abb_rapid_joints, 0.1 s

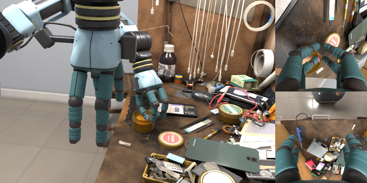R joints 130 29 -106 92 -56 94 149, 449 -100 218, 0 0 -100, 0 100 0, 112, tips 19 -66 131, 19 66 131, -19 66 131, -19 -66 131. L joints -49 129 38 107 -64 37 -12, 531 191 47, 33 -38 -87, 57 -65 50, 6, tips 19 12 130, 19 -10 130, -19 -11 130, -19 11 130. Torso joints 520. Camera 543 -437 417, -9 90 -43, 99 12 4
T_ROB_R: MoveAbsJ [129.9,29.3,-106.5,91.8,-55.8,93.7,148.6], vmax, fine, tool0;
T_ROB_R: g_MoveTo 111.7;
T_ROB_R: Set_thumb [18.6,-65.9,131.2];
T_ROB_R: Set_index [18.6,65.7,131.2];
T_ROB_R: Set_middle [-18.6,65.7,131.2];
T_ROB_R: Set_ring [-18.6,-65.7,131.2];
T_ROB_L: MoveAbsJ [-49.4,129.1,37.7,107.4,-64.2,36.8,-11.9], vmax, fine, tool0;
T_ROB_L: g_MoveTo 5.6;
T_ROB_L: Set_thumb [18.6,11.8,130.4];
T_ROB_L: Set_index [18.6,-10.0,130.1];
T_ROB_L: Set_middle [-18.6,-11.4,130.3];
T_ROB_L: Set_ring [-18.6,11.0,130.0];
Set_torso [520.2];

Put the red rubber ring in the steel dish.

T_ROB_L: MoveAbsJ [-49.0,129.2,38.1,107.3,-63.7,37.4,-11.9], vmax, fine, tool0;
T_ROB_L: g_MoveTo 4.2;
T_ROB_L: Set_index [18.6,-9.8,130.1];
T_ROB_L: Set_middle [-18.6,-10.7,130.1];
